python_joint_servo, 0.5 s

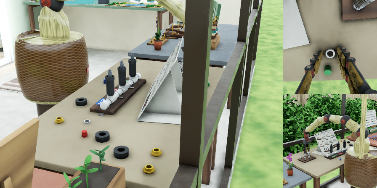R joints 9 63 17 46 0 54 7, 808 -124 21, 0 0 -100, 27 96 0, 42. Torso joints 274. Base. Camera 651 -1793 633, -8 92 -38, 100 8 -1
arm.servo_j([0.158, 1.092, 0.296, 0.810, -0.002, 0.940, 0.116])
arm.gripper.move(0.042)
torso.move(0.274)
base.move(0.000, 0.000, 0.000)

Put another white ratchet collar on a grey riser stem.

arm.servo_j([0.159, 1.093, 0.296, 0.809, -0.002, 0.942, 0.115])
arm.gripper.move(0.017)
